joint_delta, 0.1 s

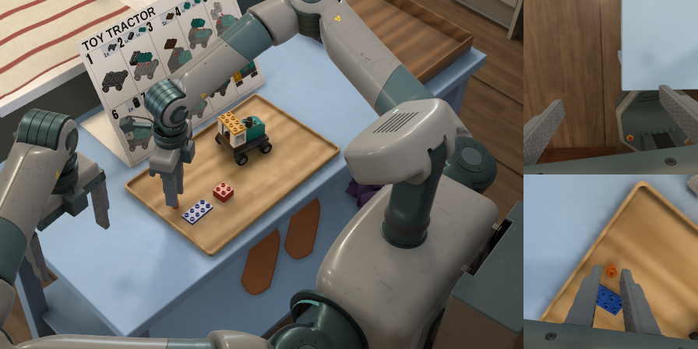R joints 106 21 -114 102 -79 70 53, 584 -64 46, 0 0 -100, 39 -92 0, 26. L joints 111 49 -87 113 -69 102 -113, 517 253 248, 0 0 -100, 0 -100 0, 128. Torso joints 579. Camera -216 749 1358, 39 -55 -74, -79 -61 3

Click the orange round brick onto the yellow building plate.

R484497492499482488506500
